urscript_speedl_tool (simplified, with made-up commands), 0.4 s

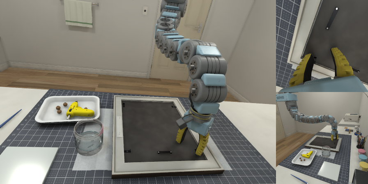R 236 411 386, 3 100 -3, -73 5 68, 54. Base. Camera 436, 6 48 87, 99 -12 0

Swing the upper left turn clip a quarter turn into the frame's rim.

speedl(in_tool([0.001, 0.007, -0.001, 0.02, 0.00, 0.07]), a=5)
rq_move(126)
set_base([0.000, 0.000, 0.000])
